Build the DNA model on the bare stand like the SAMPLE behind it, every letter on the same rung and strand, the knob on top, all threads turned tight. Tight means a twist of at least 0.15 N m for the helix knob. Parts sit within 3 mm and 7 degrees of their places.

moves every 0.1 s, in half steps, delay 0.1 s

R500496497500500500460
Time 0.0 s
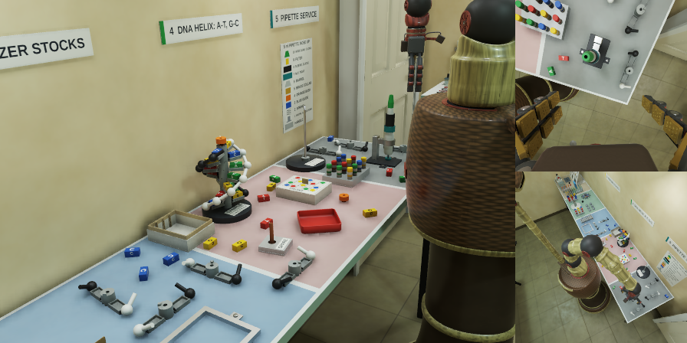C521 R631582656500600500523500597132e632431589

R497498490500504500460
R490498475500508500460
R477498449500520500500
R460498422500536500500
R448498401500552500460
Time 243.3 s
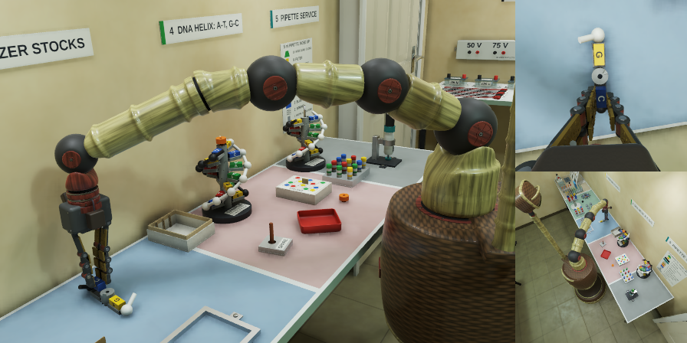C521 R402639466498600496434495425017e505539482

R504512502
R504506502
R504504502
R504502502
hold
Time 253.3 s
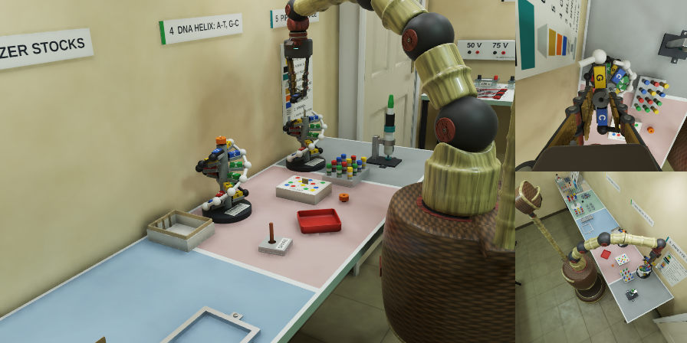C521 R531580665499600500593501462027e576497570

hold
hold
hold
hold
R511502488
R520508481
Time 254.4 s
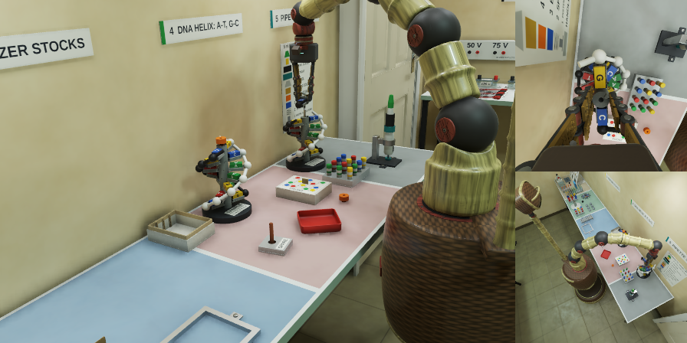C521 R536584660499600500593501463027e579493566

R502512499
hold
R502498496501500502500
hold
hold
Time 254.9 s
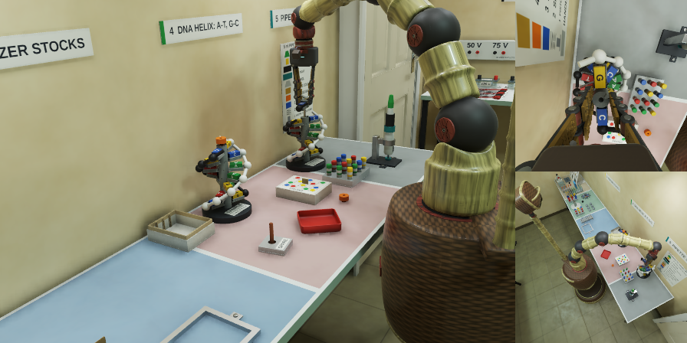C521 R536587660499600500593501463027e579493566

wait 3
R500496497
hold
hold
R502524496
R502548496
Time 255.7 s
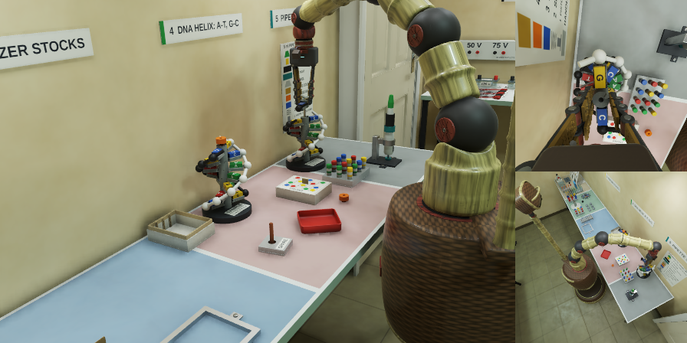C521 R535588660499600500593501463027e578494566

R502550496
R500524497
R500504497
R502500496
R502500496
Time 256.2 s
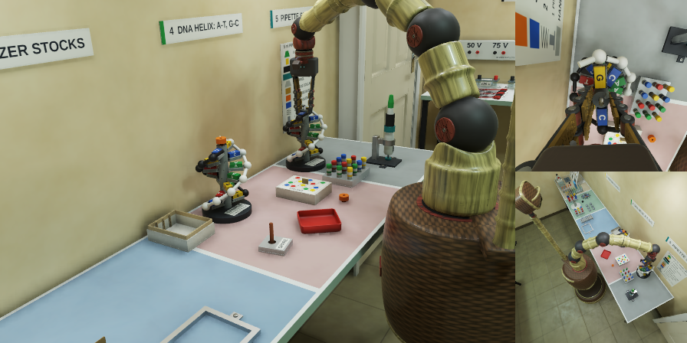C521 R535596660499600500593501463027e578496567

hold
hold
R502498499500500500516
hold
hold
hold
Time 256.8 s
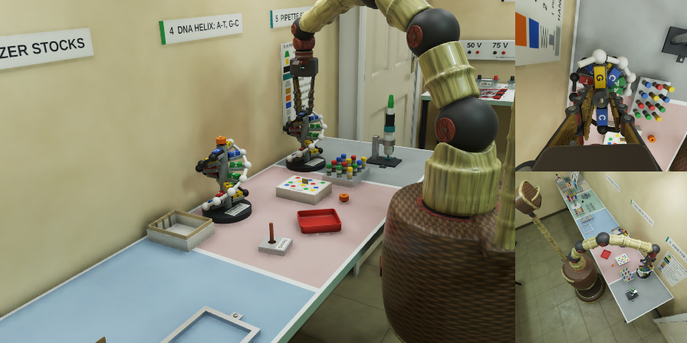C521 R535596660499600500593501463027e578496568

hold
R502496496
hold
hold
R502488499
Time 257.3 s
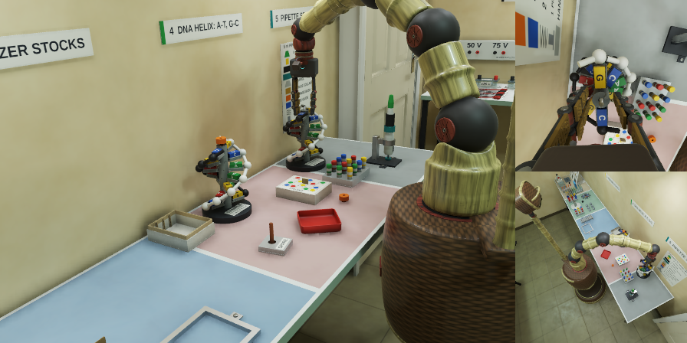C521 R535596660499600500593501463044e578496568

R502474499
R506450485500496500500
R511426460500488500500
R517414429500476500500
R525418405500464500500
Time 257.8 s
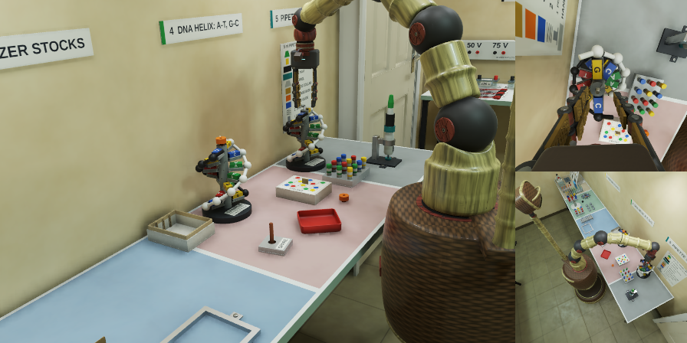C521 R536587656499600500595501468044e579492564

R530452388500452500500
R532496384500446500500
R530538385499440498500
R528562392499436498500
R526576399499434498500
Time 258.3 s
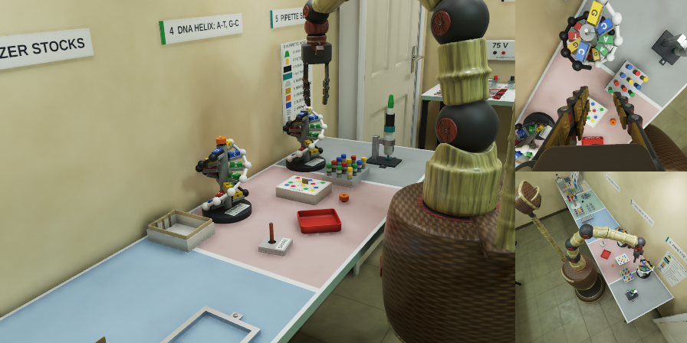C521 R543583628499600500599501512044e587477542

R525580405499434498500
R525584407499432498500
R524584409500432500500
R524586409500434500500
R524586409500436500500
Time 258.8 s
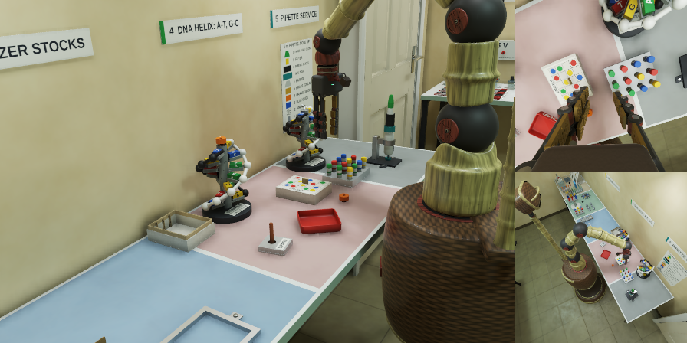C521 R549605605500600500576500565044e591474531

R524588409500438500500
R524588409500440500500
R525586410500448500500
R523582414500456500500
R520566430500468500500
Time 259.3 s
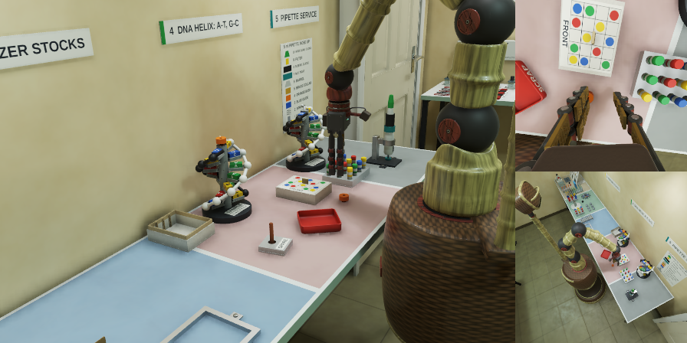C521 R555627583500600501536499593044e590476527

R514544450498480501500e493516501
R509522472498490501500e497512500
hold
R502498496
hold
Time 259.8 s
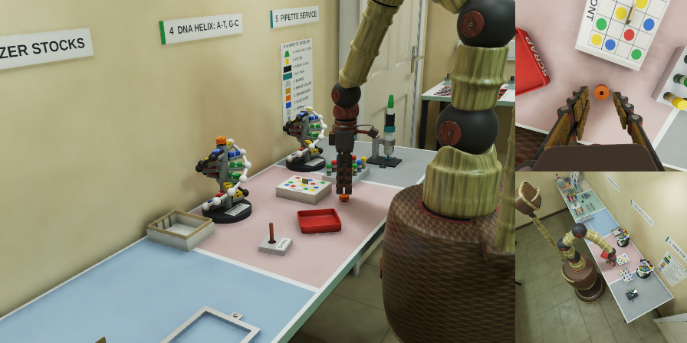C521 R557636574500600500523500597044e589479526

R502498499
hold
hold
hold
R502498499
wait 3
R502508499e485498520
R503518500502500499500e480502526
R501524502e480510526
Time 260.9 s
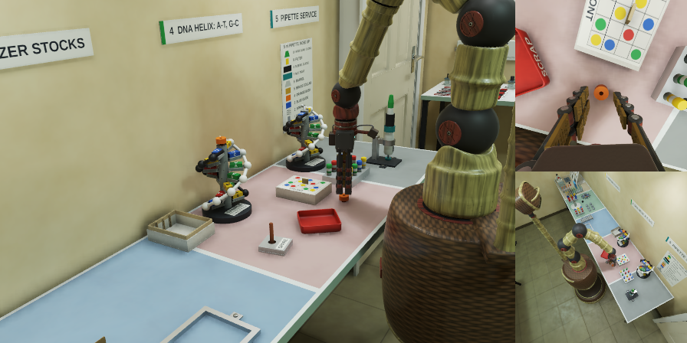C521 R557637574500600500523500597044e587479530

R502526499e485516517
R500518497e490512513
R503512497e492508512
R502504499e495506507
R502500499e497502503
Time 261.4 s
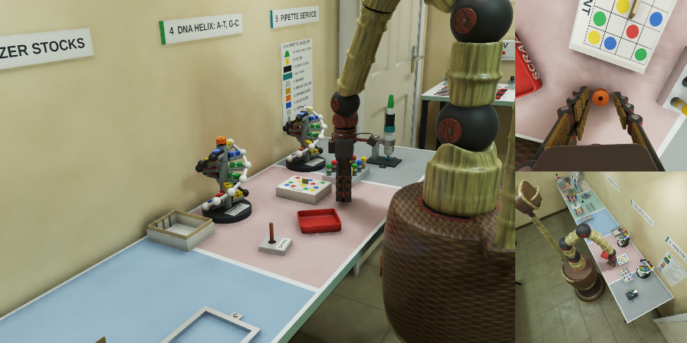C521 R557643575500600500523500597044e585481532

Re498502501
hold
hold
R502498499500500500476
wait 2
R500496497
hold
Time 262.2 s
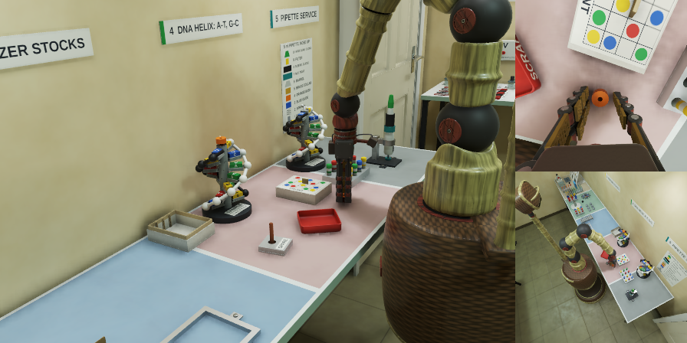C521 R557643575500600500523500597038e585482533

hold
hold
hold
R501490502
R502478509
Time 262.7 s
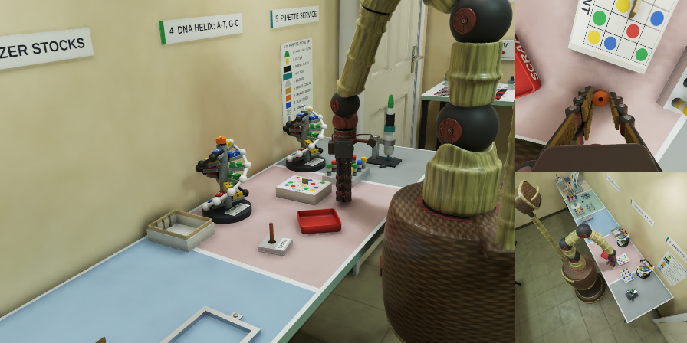C521 R557643575500600500523500597027e585482533

R502460524500492500500
R501440546500480500500
R499424565500464500500
R498414579500452500500
R499412584500442500500
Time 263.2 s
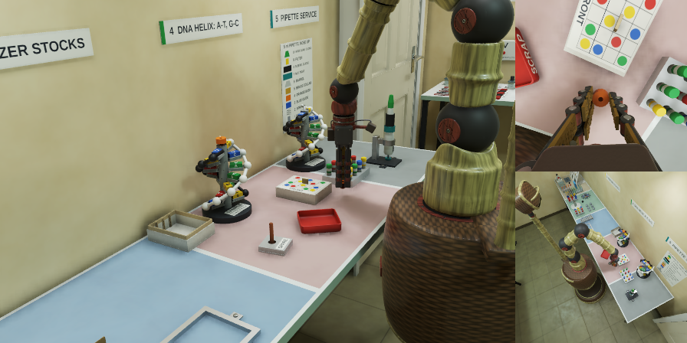C521 R557632583500600500510500599027e589478531

R499414584500436500500
R499418584502430499500
R499420581502428499500
R499420581502426499500
R499422581501426502500
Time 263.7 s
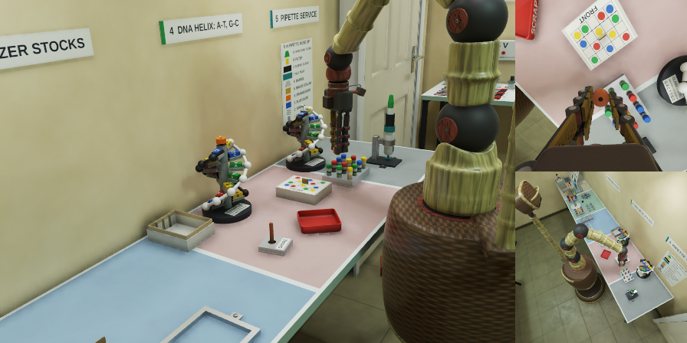C521 R556610607500600500451500587027e592475534

R494422582501424502500
R493426583500424500500
R485428587502426499500
R480434589502428499500
R469438592501430502500
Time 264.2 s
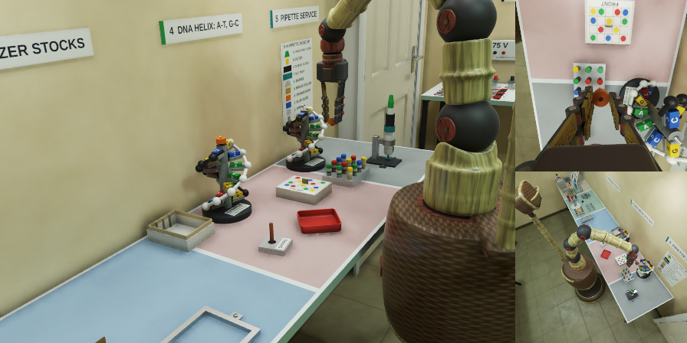C521 R554592628500600500408500540027e590477543

R461446594501434502500
R452456593501440502500
R446470585501450502500
R450482569501464502500
R463490546503478500500
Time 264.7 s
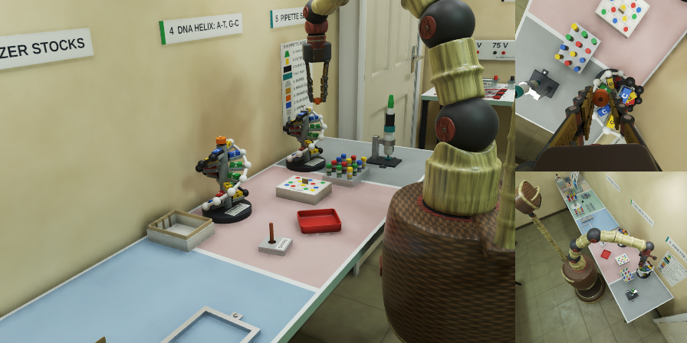C521 R543582652500600499401500489027e582487560

R479494522503488500500
hold
R499496498
hold
hold
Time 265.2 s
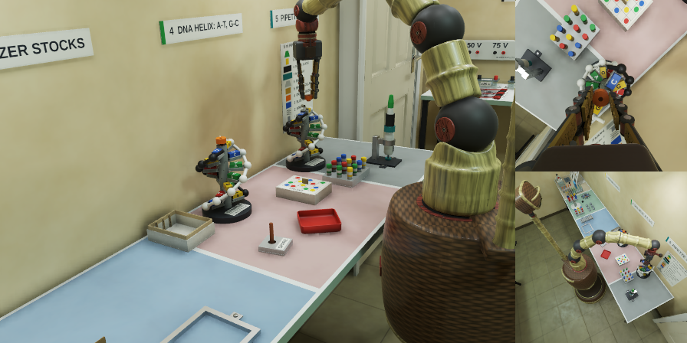C521 R539581656500600500402500482027e581489562

hold
hold
hold
R502494493
hold
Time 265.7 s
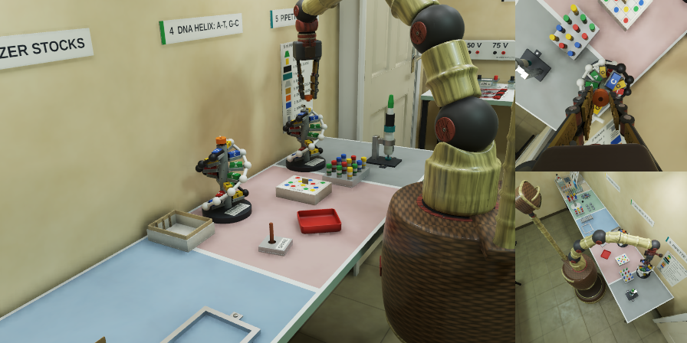C521 R538581656500600500402500482027e580489562

hold
hold
R495504507
R490510513
R485516517
R487514516501502502500
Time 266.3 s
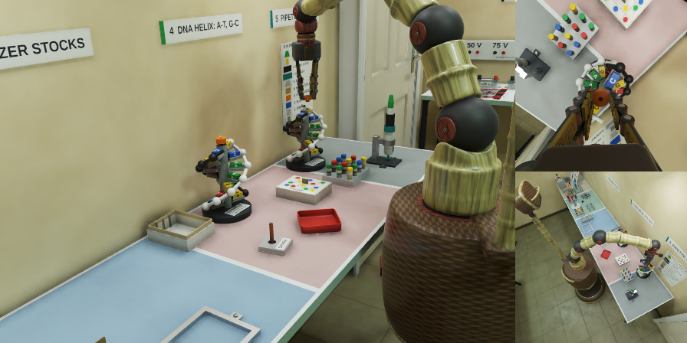C521 R537583658500600500402500482027e579492565

R492512509
R498508501501500502500
R503510497
R503510497
hold
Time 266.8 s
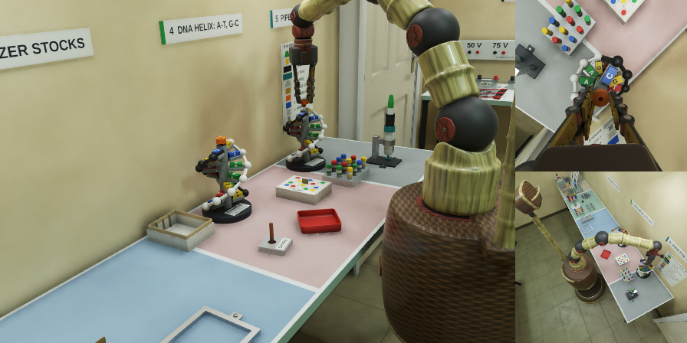C521 R535587660500600500402500482027e578494566

R500500497
hold
hold
hold
R503500497
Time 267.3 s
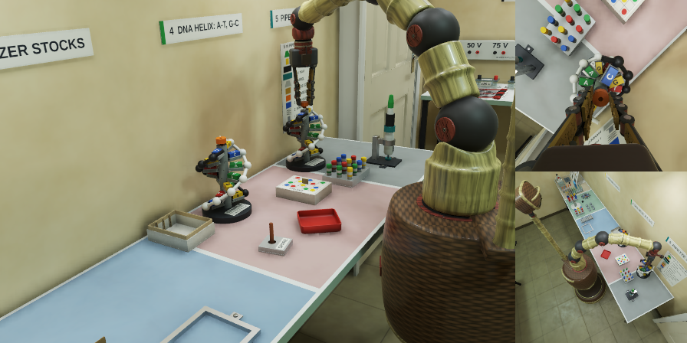C521 R535588660500600500402500482027e578494566

R502504499
R502504499
R502502499500504500500
R502500499500524500500
R502500499500552500500
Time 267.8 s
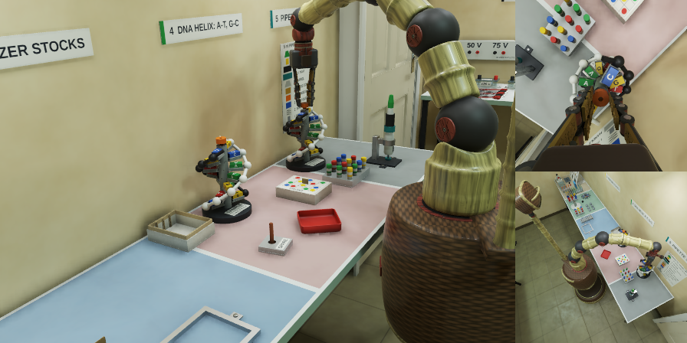C521 R535589660500600500401500488027e578494567

R502500499500586500500
R500500497500612500500
R500500497500628500500
R500500497500632500500
R500500497500632500500
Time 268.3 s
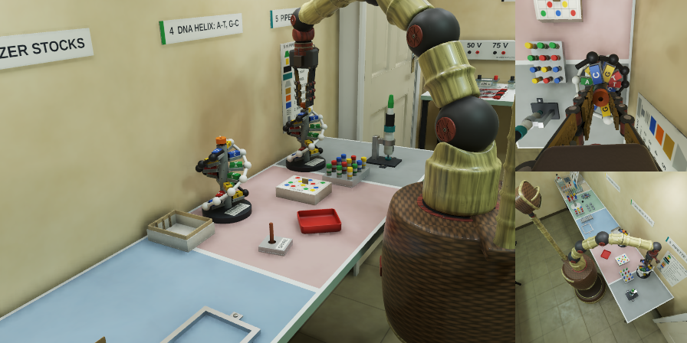C521 R536589660500600500430500572027e578494567

R500500497500630500500
R500500497500630500500
R500500497500630500500
R500500497498632501500
R499500498498632501500
